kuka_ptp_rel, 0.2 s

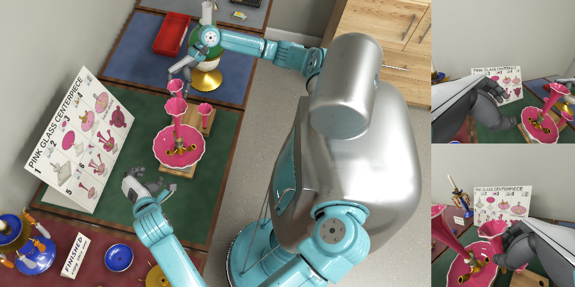R joints 17 49 -1 95 84 -69 25, 472 -315 235, -11 73 -68, 98 -2 -18, 15, tips 15 30 124, 24 61 125, 6 60 125. L joints 57 41 -48 104 81 -53 46, 496 60 346, -22 -73 -65, -96 29 0, 40, tips 15 -19 125, 24 -74 126, 6 -75 125. Torso joints 407. Base. Camera 307 537 1308, 2 -53 -85, -100 -9 4

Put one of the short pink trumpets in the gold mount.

R: PTP_REL {A1 14.09, A2 -4.50, A3 -10.81, A4 -5.57, A5 -3.61, A6 -6.25, A7 0.26}
R: GRIP(0.5)
L: GRIP(40.2)
